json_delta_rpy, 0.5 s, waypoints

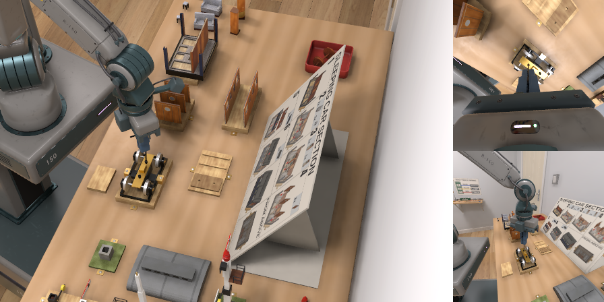R 439 -16 106, 0 0 -100, 88 -48 0, 2. Camera 1104 -671 1190, -36 52 -77, 83 55 -1

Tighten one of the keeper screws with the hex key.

{"arm": {"position": {"x": 1.2, "y": 0.7, "z": -1.1}, "rotation": {"roll": 0.2, "pitch": 0.0, "yaw": -26.1}, "grip": 0.00}}
